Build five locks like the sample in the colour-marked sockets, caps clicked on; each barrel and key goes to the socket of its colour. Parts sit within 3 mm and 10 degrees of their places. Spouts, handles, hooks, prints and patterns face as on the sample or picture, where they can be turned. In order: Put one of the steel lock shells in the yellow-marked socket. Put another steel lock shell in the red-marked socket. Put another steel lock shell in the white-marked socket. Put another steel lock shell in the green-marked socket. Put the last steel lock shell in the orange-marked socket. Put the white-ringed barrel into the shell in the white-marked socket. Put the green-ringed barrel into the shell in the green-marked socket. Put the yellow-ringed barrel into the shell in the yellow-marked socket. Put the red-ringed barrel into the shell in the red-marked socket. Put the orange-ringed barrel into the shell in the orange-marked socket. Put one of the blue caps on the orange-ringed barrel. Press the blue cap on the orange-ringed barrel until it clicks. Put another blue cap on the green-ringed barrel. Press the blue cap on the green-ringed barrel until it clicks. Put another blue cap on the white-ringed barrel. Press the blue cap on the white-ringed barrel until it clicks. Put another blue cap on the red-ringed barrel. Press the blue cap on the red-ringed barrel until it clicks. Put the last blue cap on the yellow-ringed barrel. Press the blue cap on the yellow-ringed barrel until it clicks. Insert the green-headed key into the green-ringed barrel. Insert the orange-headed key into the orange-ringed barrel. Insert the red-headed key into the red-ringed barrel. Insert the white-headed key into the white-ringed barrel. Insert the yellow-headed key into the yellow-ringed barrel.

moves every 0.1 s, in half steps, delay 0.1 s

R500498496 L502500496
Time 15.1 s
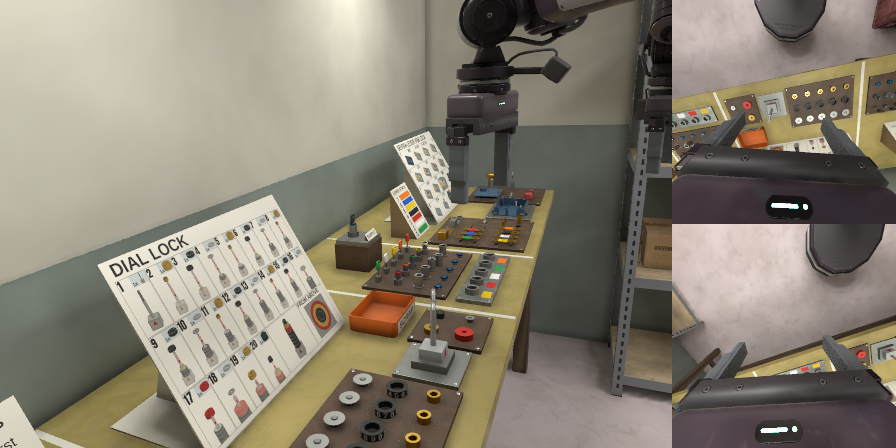C516 R648548481500600500433500425110e692479418 L547540414500600500433500425110e570479339

R500494496 L502496496
R500484498e495488505 L500486496e503490506
R502472496e497474504 L500472496e498476504
R502460496e497462504 L500460496e501466506
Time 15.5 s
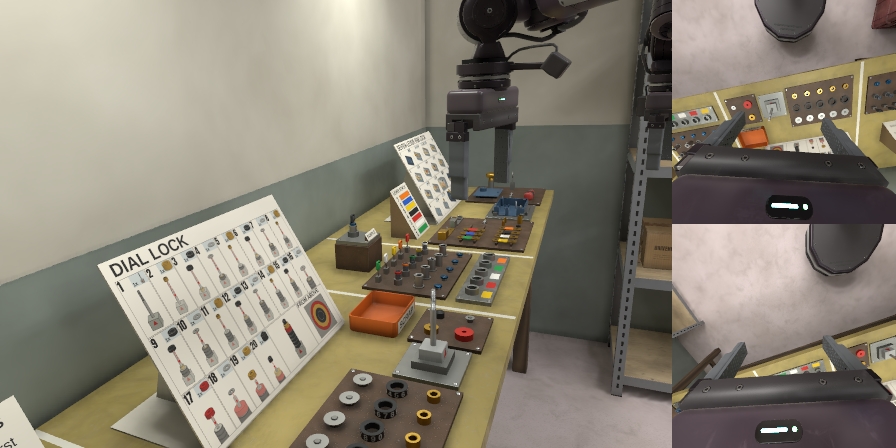C516 R648545481500600500433500425110e691475418 L547537414500600500433500426110e571476339

R502452496e492456503 L502452496e507462509
R500446496e490454501 L502446496e511460509
R500448496e490456503 L500450496e509460507
R500454496e493458505 L500458496e503462506
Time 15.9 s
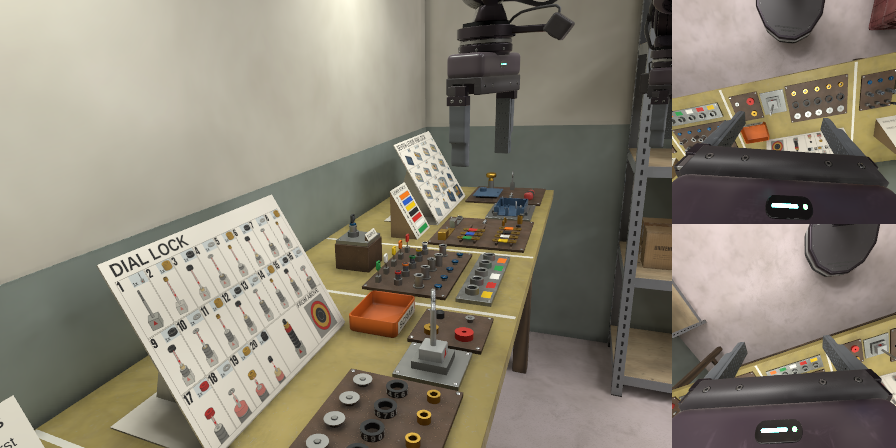C516 R648534481500600500433500425110e691465418 L547526414500600500433500426110e572467339

R500458498e495460505 L502460496e501464506
R500460498e497460504 L502460496e501464506
R502460496e497460504 L502460496e499464506
R502456496e497460504 L499458494e501462506
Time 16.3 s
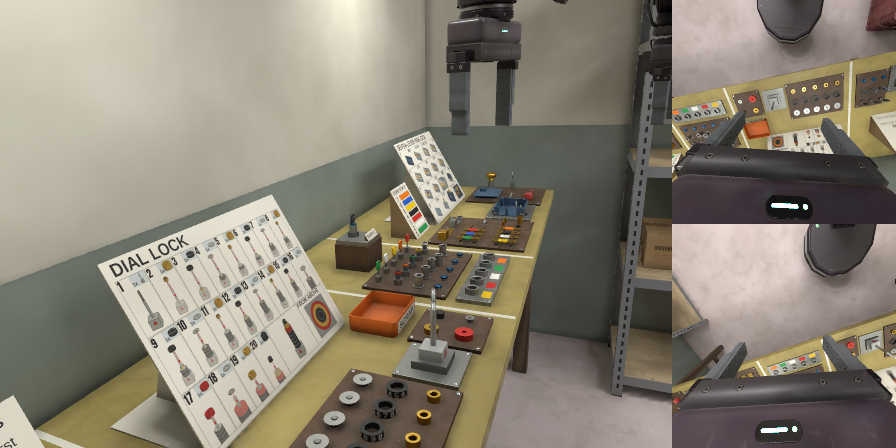C516 R648525481500600500433500425110e691456418 L547517414500600500433500425110e572457339

R500456496e495460505 L500458496e503462506
R500458496e495460505 L502460496e501464506
R500458496e495460505 L502460496e501464506
R500458496e495460505 L500460496e501464506
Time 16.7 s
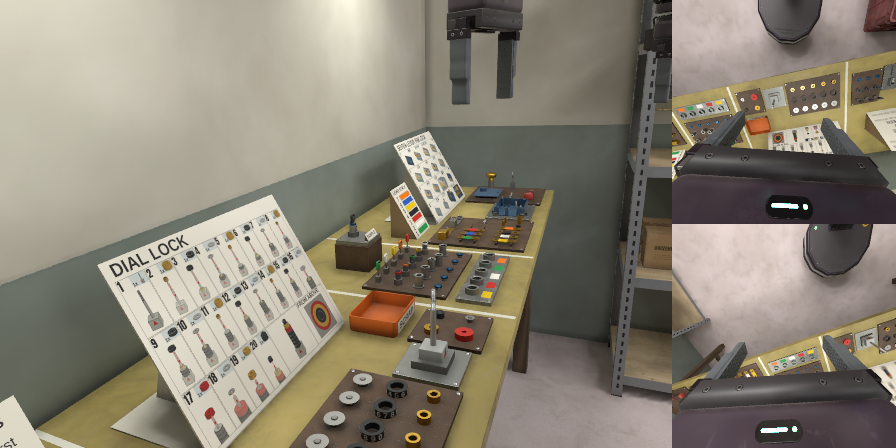C516 R648516481500600500433500425110e691447418 L547508414500600500433500426110e572448339

R502466496e499464506 L499466494e495464505
R502478496e501474508 L501480494e488474503
L502492496
hold
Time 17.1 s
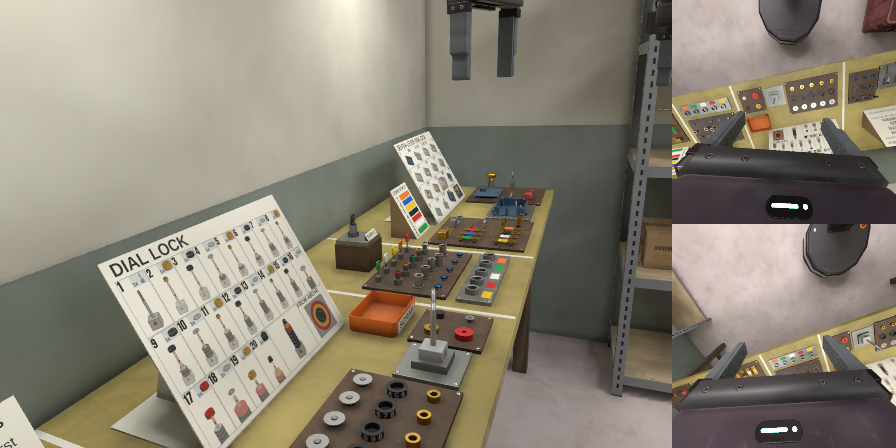C516 R648511481500600500433500425110e692441418 L547503414500600500433500425110e570442339

hold
hold
hold
B500500501
B501497505
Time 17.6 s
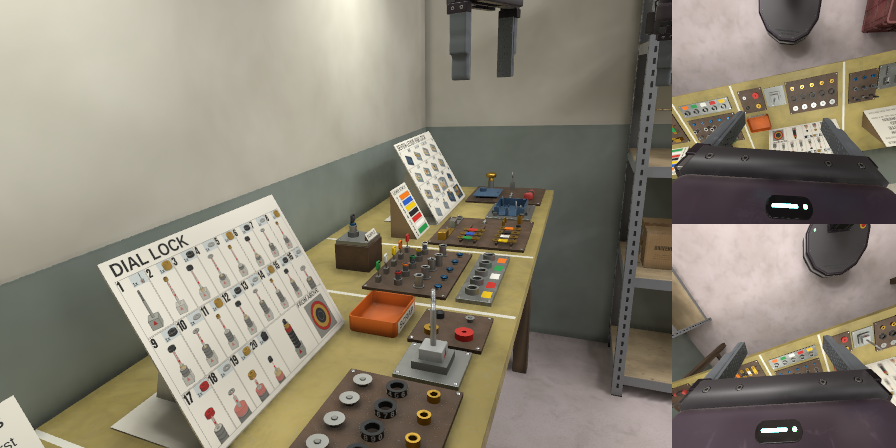C516 R648511481500600500433500425110e692441418 L547503414500600500433500425110e570442339

B503493514
L500500498 B505489524
B507485532
B508481540
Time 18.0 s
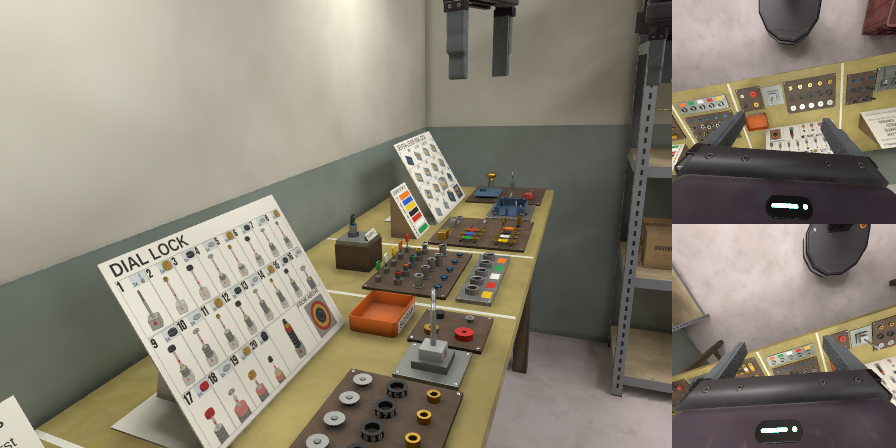C516 R641511485500600500437500422110e687441426 L544503412500600500437500422110e571442339

B510477549
B512474556
B514471562
B515469567
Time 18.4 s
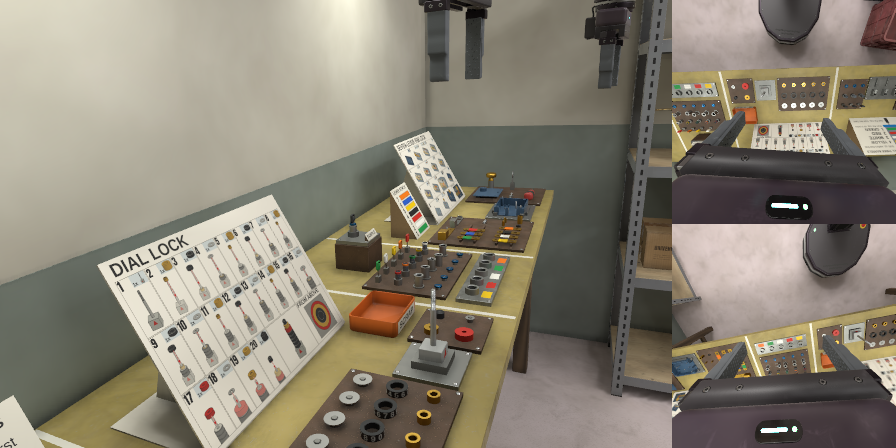C516 R620511494500600500451500413110e673441444 L535503407500600500450500413110e574442339

B516468572
B517466575
B517464577
B518464579
